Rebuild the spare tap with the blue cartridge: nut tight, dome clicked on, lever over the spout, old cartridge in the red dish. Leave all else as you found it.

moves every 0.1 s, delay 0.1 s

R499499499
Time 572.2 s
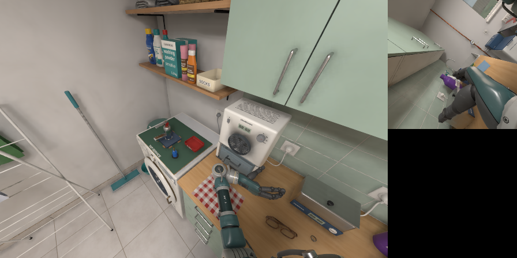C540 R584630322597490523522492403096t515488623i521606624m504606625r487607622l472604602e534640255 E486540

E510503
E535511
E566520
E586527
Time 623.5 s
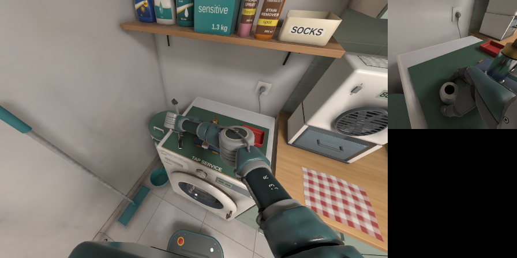C548 R497643391490584553599501516072t515503624i524590626m506590626r490540563l478540556e531579305 E512548

R500495498i500499500r500500502
R500486498r500500502
R503478497499502500500t500505500i500497500m500495500l501499502
R506473495496506501500i500496500
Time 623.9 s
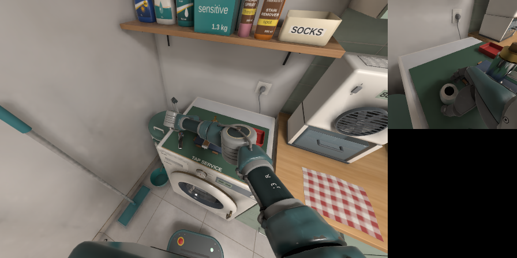C548 R497639391490584553599501516070t515505624i523589626m506589626r490540566l478540558e532578306 E512548

R508468492493510502500
R510461490491512502500t500503500i500499500m500498499
R512458489490514502500t500514499i500494500m500493499r500500498l500501498
R512458489490514502500t500502500i500499500m500498500r500500499l500500499
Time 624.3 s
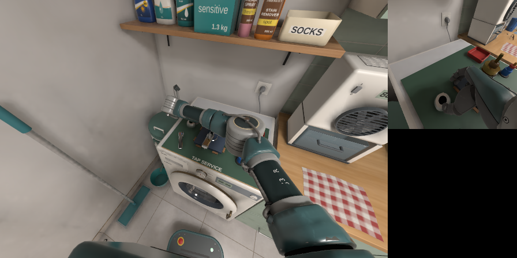C548 R501625388495589544600505501059t515510624i523585626m506584625r490540566l479539560e535570308 E512548

R512458489490514502500t500497500m500502500r500500501l500500501
R513458489490514502500r500500501l500500501
R513459488490514502500e490472502
R513462488490514502500
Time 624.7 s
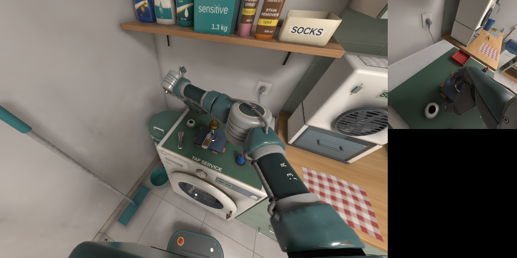C548 R506607383500595531597507479058t515511624i523584626m506584625r490540566l479539560e534559309 E512548

R515468487490515502500t500499500
R517477484490514502500e494475499
R521488481490514502500e503469498
R526498478490515502500e511474498
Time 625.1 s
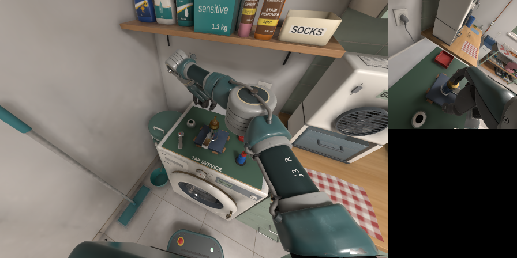C548 R513595376502599516591505458059t515510624i523584626m506584625r490540566l479539560e531548309 E512548

R527509477490514503500e518487499
R526515478491513503500e520495500
R521517482493510502500e517502501
R513515487495505501500e511507502
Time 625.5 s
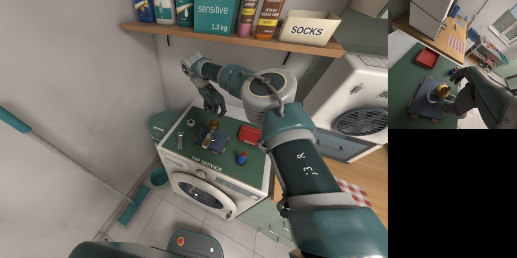C548 R524599367499600502580502440060t515510624i523584626m506584625r490540566l479539560e539540308 E512548

R505512492497502500500e505510501
R501505496
hold
hold
